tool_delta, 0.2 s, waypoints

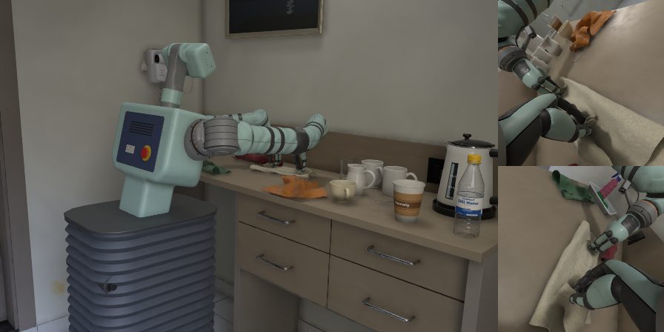R 224 392 1894, 15 99 -1, -66 10 74, 0, tips 13 36 105, 17 49 105, 3 44 106. L 108 394 1984, -2 99 13, -71 -11 69, 0, tips 15 -38 104, 18 -50 105, 3 -40 106. Base. Camera 1259, 0 20 98, 100 -2 0

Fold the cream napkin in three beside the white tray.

R501500501500501500500t502516493i500492496m501492496 L500500501501501500500t499485494i500509497m501504497 B500500500
